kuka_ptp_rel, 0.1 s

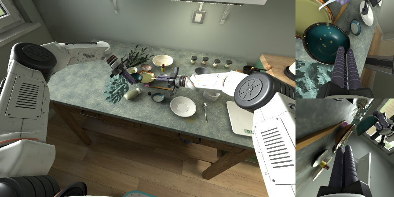R joints 99 -2 22 55 91 -54 73, 802 129 64, 28 91 -31, -93 33 15, 8. L joints 104 39 41 56 19 -90 159, 711 274 79, -11 -72 -68, -54 -53 65, 10. Torso joints 749. Camera 134 23 644, 63 17 -76, 26 -96 0

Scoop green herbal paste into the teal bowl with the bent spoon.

R: GRIP(0.1)
L: GRIP(0.5)
